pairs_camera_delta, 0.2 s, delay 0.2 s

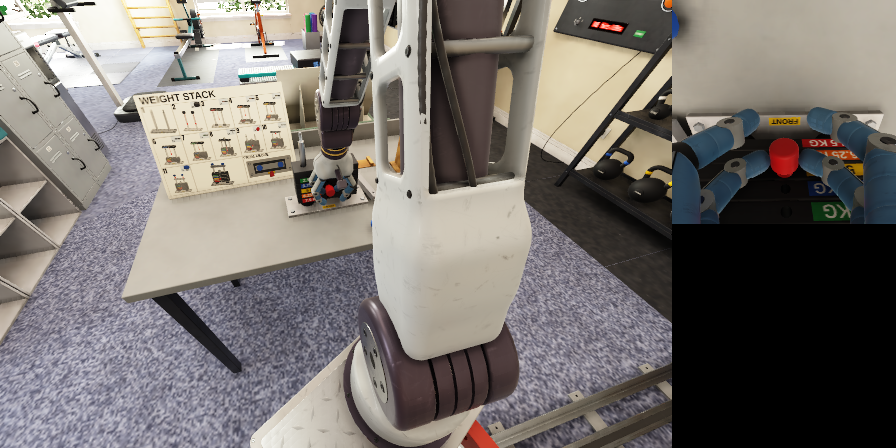R -12 -83 699, -5 55 83, -96 20 -19, 36, tips 18 -26 147, 18 26 147, -18 19 144, -18 -20 144. Base. Head -41 46. Camera 1329, 0 -69 -72

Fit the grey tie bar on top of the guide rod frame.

position x=+1 y=-4 z=-10 thumb thumb_x=+0 thumb_y=+1 thumb_z=+0 index index_x=+0 index_y=-1 index_z=+0 middle middle_x=+0 middle_y=+6 middle_z=+2 ring ring_x=+0 ring_y=-6 ring_z=+3 | base forward=+0 left=+0 turn_left=+0.0
